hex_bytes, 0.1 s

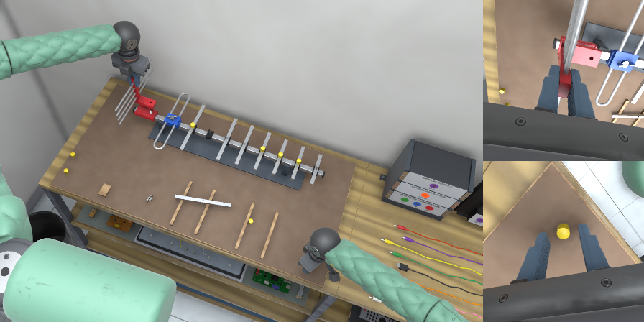R 321 1413 454, 0 100 0, -77 0 -64, 36. L -282 1205 1012, 0 100 0, 94 0 -34, 12. Camera 1455, 6 86 51, 100 -7 0

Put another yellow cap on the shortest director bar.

7FA801835800800800ABD7E27FE82E7F280E7F2FFF
